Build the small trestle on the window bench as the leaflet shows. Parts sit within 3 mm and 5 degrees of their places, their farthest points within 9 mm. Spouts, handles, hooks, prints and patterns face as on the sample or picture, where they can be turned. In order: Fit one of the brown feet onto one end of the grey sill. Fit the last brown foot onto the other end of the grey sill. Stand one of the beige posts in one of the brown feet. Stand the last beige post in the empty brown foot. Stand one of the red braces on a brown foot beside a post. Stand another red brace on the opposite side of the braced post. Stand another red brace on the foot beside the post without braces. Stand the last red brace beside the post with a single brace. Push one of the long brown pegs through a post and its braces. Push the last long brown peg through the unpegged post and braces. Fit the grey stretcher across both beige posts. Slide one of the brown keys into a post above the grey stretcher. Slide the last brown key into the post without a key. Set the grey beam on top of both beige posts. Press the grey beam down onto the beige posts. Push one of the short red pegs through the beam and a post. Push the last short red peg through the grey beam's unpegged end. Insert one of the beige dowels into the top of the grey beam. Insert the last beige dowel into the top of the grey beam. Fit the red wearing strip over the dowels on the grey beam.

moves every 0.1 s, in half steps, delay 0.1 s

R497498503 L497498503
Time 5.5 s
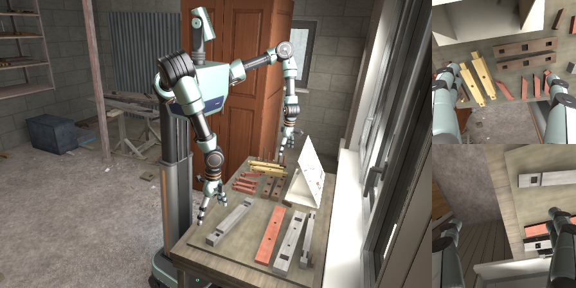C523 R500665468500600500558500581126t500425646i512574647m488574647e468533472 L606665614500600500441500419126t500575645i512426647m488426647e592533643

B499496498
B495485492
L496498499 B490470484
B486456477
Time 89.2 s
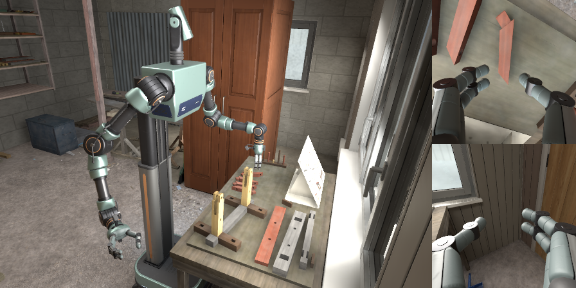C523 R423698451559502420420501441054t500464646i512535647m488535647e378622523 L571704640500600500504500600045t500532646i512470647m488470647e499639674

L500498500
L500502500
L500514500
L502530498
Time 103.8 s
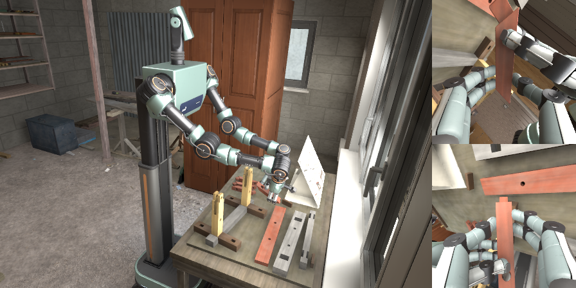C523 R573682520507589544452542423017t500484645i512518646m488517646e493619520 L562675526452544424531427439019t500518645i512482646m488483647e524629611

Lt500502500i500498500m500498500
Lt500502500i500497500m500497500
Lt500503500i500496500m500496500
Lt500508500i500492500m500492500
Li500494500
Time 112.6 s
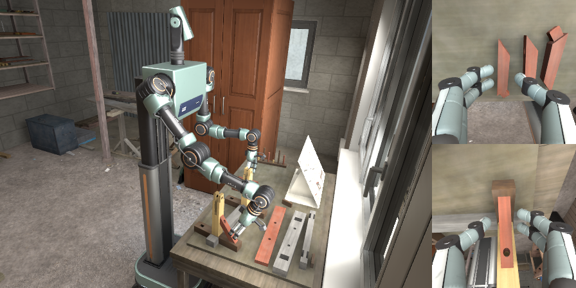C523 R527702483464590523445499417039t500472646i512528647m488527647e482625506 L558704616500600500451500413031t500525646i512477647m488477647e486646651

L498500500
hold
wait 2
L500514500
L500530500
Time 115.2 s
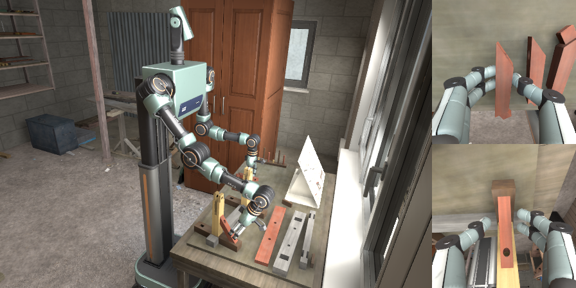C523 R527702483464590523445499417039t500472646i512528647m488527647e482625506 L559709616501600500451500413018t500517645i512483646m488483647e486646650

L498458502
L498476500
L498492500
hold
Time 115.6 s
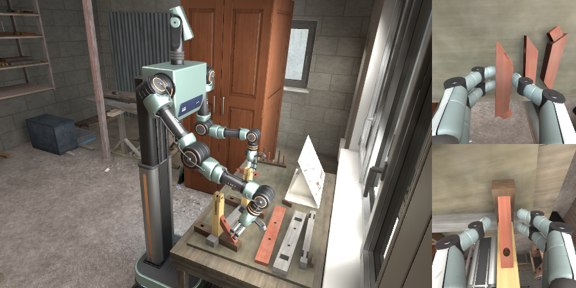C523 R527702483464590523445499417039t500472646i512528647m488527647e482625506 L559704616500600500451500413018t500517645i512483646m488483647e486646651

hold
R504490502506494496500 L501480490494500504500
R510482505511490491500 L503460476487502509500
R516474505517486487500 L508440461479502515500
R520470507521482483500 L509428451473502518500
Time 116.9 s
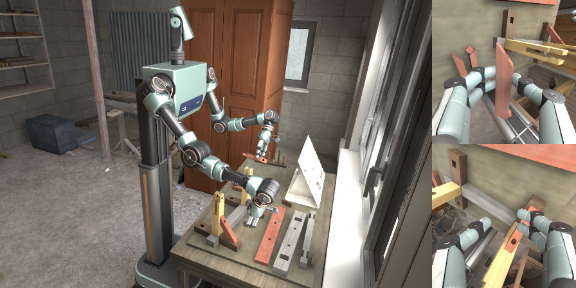C523 R541684488485585551489549414039t500472646i512527647m488527647e483620500 L563661586465578449460438432018t500517645i512483646m488483647e516640650

R517466509518480475500 L509418443467502522500
R519466509518482473500 L507420445467502522500
R519464509520482471500 L509416443467502520500
R517466509520480471500 L509418443467502520500
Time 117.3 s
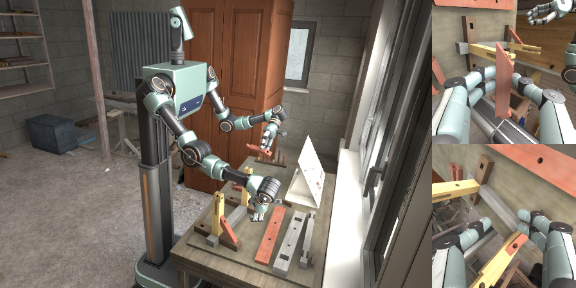C523 R545677489493579561513561422039t500472646i512527647m488527647e483618497 L565643573454558433471418450018t500517645i512483646m488483647e524636644

R515466509518482473500 L507420443467502520500
R515466511516484471500 L507420443467502520500
R513466511516484471500 L507420443469500520500
R513466511516482469500 L507418443467500520500
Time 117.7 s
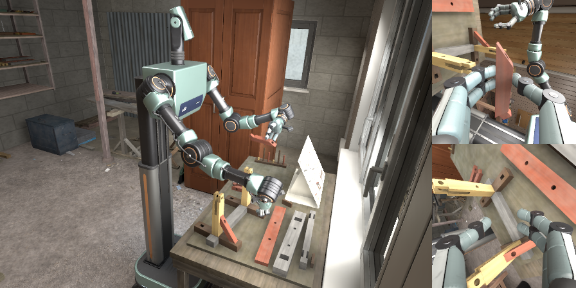C523 R549670492501571570536565433039t500472646i512527647m488527647e483616495 L567625560446532422484405472018t500517645i512483646m488483647e530633636

R513466509516484469500 L507420443467502520500
R513466509516484469500 L509420443469502522500
R513464509516486467500 L506418441467502522500
R513464509514486467500 L506418441467500520500
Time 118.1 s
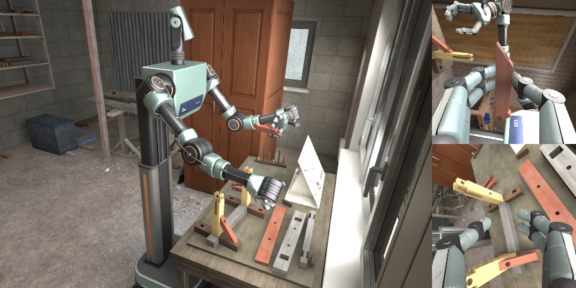C523 R553663493508561579559561447039t500472646i512527647m488527647e484614493 L569607547441504419499400496018t500517645i512483646m488483647e533628626

R511468511514486467500 L507420443469500520500
R511466511514488467500 L505420444469502520500
R509466511514488467500 L505422444469502520500
R509466511514488465500 L507420443469500520500
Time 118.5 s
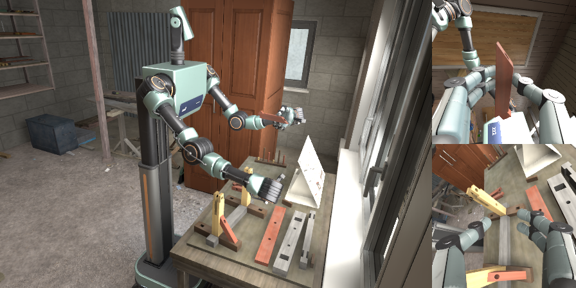C523 R556656495513550585577549459039t500472646i512527647m488527647e485612492 L571589534442476422514403519018t500517645i512483646m488483646e535622615

R509466511512490465500 L507422443469500520500
R507466514512490465500 L505426446469500520500
R507466514512492463500 L503440458477500515500
R507466512512492463500 L500458472485500511500
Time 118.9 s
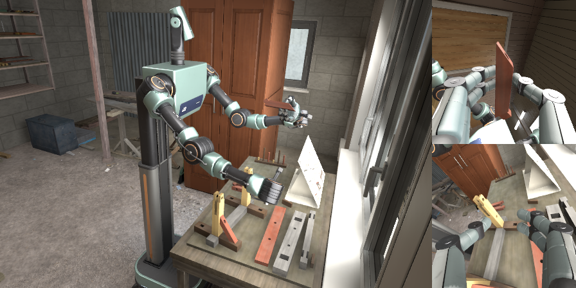C523 R559649497519538591591529469039t500472646i512527647m488527647e485612492 L573574523446453430527412538018t500517645i512483646m488483646e536615604

R505466514512492463500 L499474488490500507500
R507464516512494463500
R505464516512494463500
R505464514512496463500
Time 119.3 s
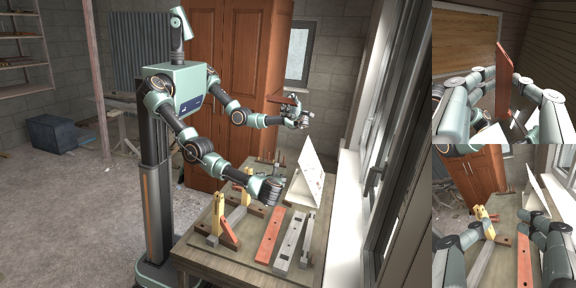C523 R561642500522524594597505476039t500472646i512527647m488527647e485612492 L573571521447449432530414542018t500517645i512483646m488483646e536613602

R505466514512496463500
R503468514510496465500
R503464514510498463500
R503464514512500463500
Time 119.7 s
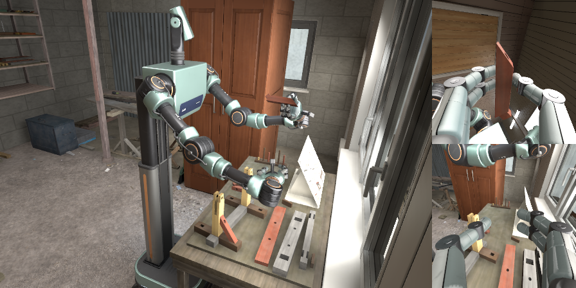C523 R563635502525510596595481478039t500472646i512527647m488527647e485612492 L573571521447449432530414542018t500517645i512483646m488483646e536613602

R501466514512500463500
R501466516510500461500
R501466516510502461500
R501466514512502463500
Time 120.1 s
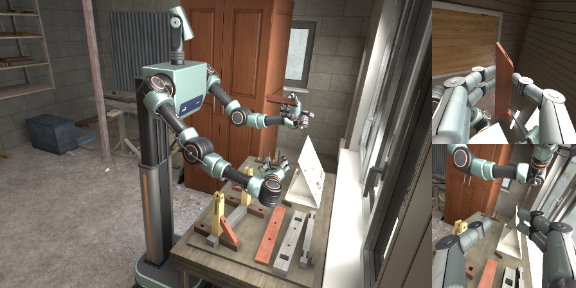C523 R564628504526495596587457475039t500472646i512527647m488527647e485613493 L573571521447449432530414542018t500517645i512483646m488483646e536613603

R501464514512504463500
R499464514510504463500
R497466514510506463500
R497466516512506463500
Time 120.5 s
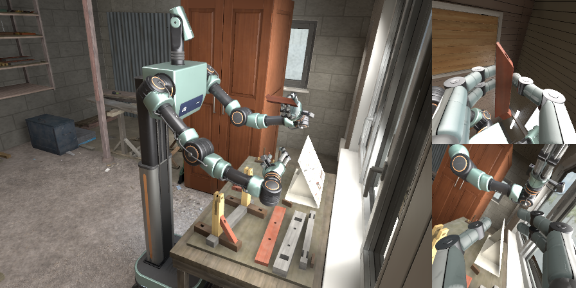C523 R564620506526481595571437468039t500472646i512527647m488527647e484615495 L573571521447449432530414542018t500517645i512483646m488483646e536613602

R499466516512508463500
R499464514512508463500
R497466514512508465500
R495466514510510465500
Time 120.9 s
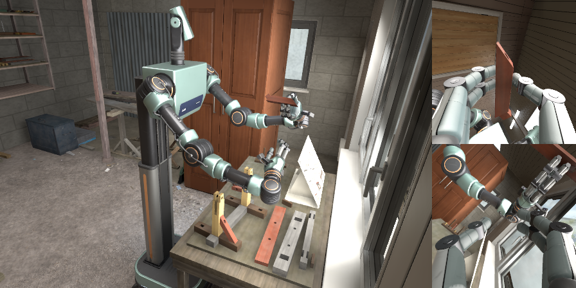C523 R565613508524466591550424458039t500472646i512527647m488527647e485617498 L573571521447449432530414542018t500517645i512483646m488483646e536613602

R495466516512512465500 Lt500471485i500525489m500526488
R495466514512512465500
R495466514512512465500
R495464514512514467500
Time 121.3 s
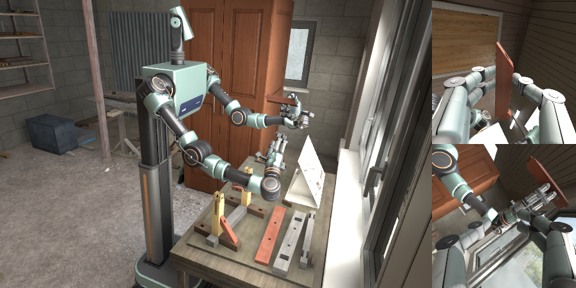C523 R564606511521452585525418448039t500472646i512527647m488527647e484620501 L573571521447449432530414542018t500517645i512483646m488483646e536613602

R495464516514514467500
R493466516514516467500
R493466514512516467500
R491464515514516467500
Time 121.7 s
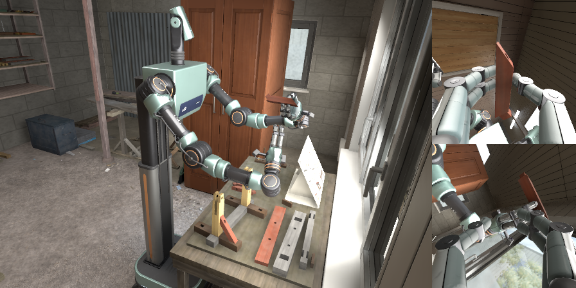C523 R563598513517440578498421439039t500472646i512527647m488527647e483623506 L573571521447449432530414542018t500517645i512483646m488483646e536613602

R491464515514518469500
R491466517514518469500
R489464517516518469500
R489466515516520471500
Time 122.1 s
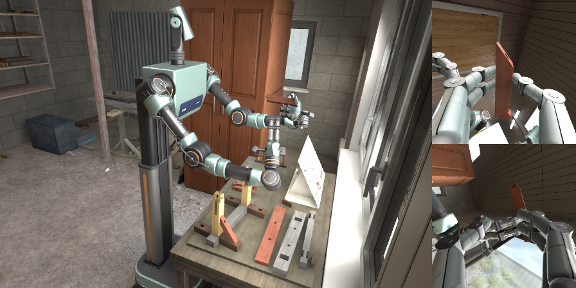C523 R562591516511428569472431433039t500472646i512527647m488527647e483626511 L573571521447449432530414542018t500517645i512483646m488483646e536613602

R489466515516520473500
R489466515515520475500
R491474513511516479500
R493480508509510485500
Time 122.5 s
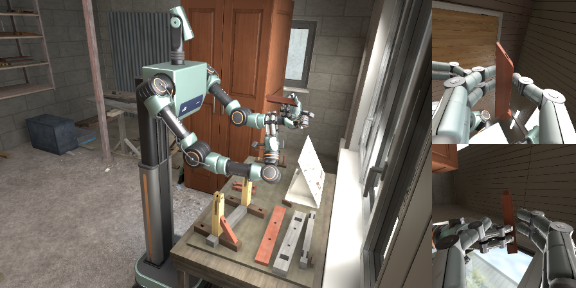C523 R560584518506420559451446432039t500472646i512527647m488527647e483628516 L573571521447449432530414542018t500517645i512483646m488483646e536613602

R496488504506506492500
hold
hold
R496498502
hold
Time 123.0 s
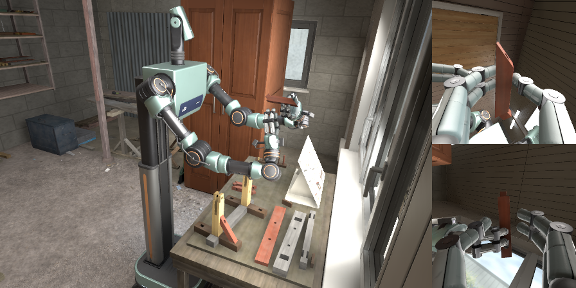C523 R560583519505418557447449432039t500472646i512527647m488527647e483628517 L573571521447449432530414542018t500517645i512483646m488483646e536613602

hold
L496498504
R496500502 L496496504
L496496504
hold
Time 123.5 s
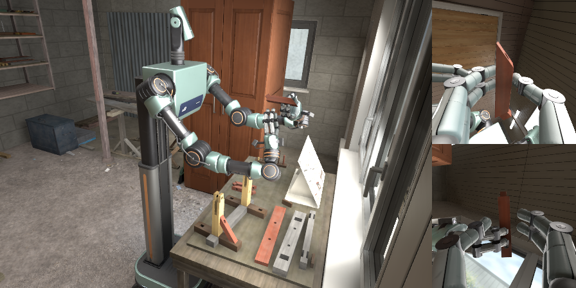C523 R560583519505418557447449432039t500472646i512527647m488527647e483628517 L573571521447449432530414542018t500517645i512483646m488483646e536613603

hold
hold
R499480514498500502500
R501464524496500502500
R502460526496500502500
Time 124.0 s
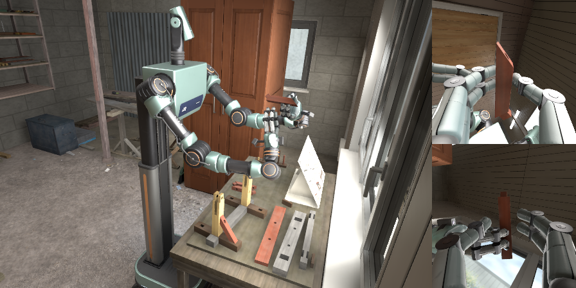C523 R560580521506419558447448433039t500472646i512527647m488527647e483629518 L573571521447449432530414542018t500517645i512483646m488483646e536613603

R501464524t500505500i500495500m500496500
R499468522498500500500t500506500i500494500m500495500
R499472520t500506500i500494500m500495500
R499482514t500506500i500494500m500495500
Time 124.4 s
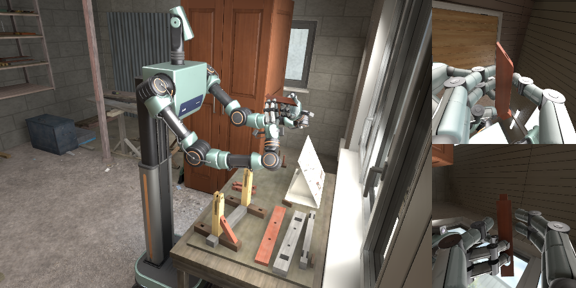C523 R561573525506420560448446434029t500477646i512522647m488523647e483629521 L573571521447449432530414542018t500517645i512483646m488483646e536613603

Rt500506500i500494500m500495500
Rt500506500i500494500m500495500
Rt500506500i500499500m500495500
Rt500506498i500495498m500496499
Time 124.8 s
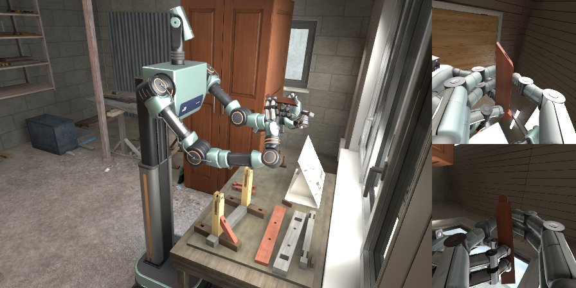C523 R561573526506420560448447434020t500482647i512519648m488519647e484629521 L573571521447449432530414542018t500517645i512483646m488483646e536613603

Rt500518492i500485494m500487495
Rt500527485i500476490m500478491
Rt500530482i500474488m500476489
Rt500530482i500473488m500475489 Lt500478490i500519492m500520492
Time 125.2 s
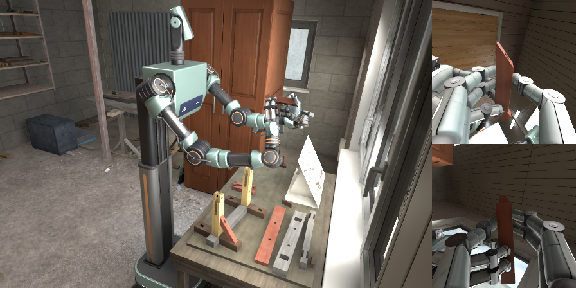C523 R561573526506420560448447434017t500484645i512518647m488518646e484629522 L573571521447449432530414542018t500517645i512483646m488483646e536613603

Rt500530483 Lt500492498i500507498m500507498
Lt500501500i500499500m500499500
Lt500502500i500498500m500498500
Lt500503500i500497500m500497500
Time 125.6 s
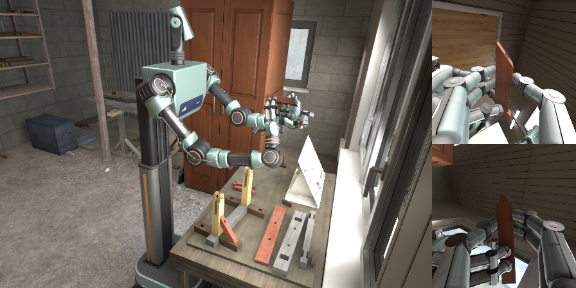C523 R561573526506420560448447433017t500484645i512518647m488518646e484629522 L573571521447449432530414542023t500520645i512480647m488480647e536613603

Lt500504500i500497500m500497500
Lt500508500i500492500m500492500
Lm500494500
Li500495500
hold
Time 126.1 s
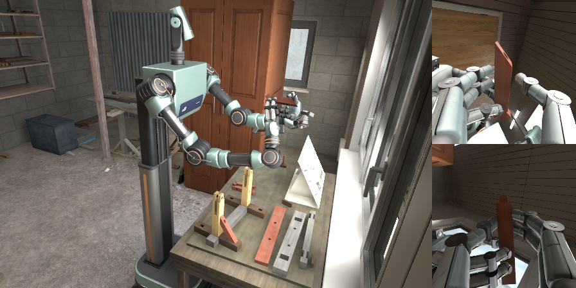C523 R561573526506420560448446434017t500484645i512518647m488518646e483629521 L573571521447449432530414542037t500527645i512473647m488474647e536613603

L498500504
L509510515
L518520531
L523530545502500498500
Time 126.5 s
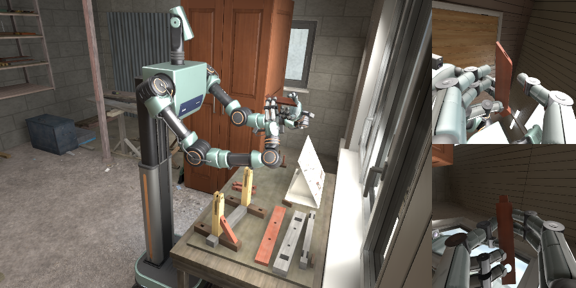C523 R561573526506420560448447434017t500484645i512518647m488518646e483629521 L575573524447449432530414542039t500528645i512472647m488473647e538613605

R496498504 L521540551506500494500
R483496513496504506500 L507554556515498489500
R469496524491506513500 L490566561525496482500
R456502535483508519500 L480572565529496480500
